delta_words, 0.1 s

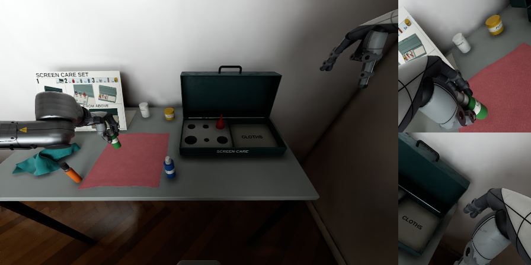R 389 146 401, 0 100 0, 0 0 100, 104, tips 9 -10 133, 26 112 135, 7 113 135, -11 43 71. L -359 415 435, 0 100 0, 2 0 -100, 22, tips 15 -30 134, 26 -69 135, 7 -67 135, -11 -46 60. Base. Head 0 42. Camera 524, 0 67 74, 100 0 0

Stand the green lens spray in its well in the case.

R right 0 tipaway 0t500500500i500500500r500500501 L right 50 up 9 away 23 tipaway 0 close 15t500486497i499506499m500508497r500500500 B500500500 E500499
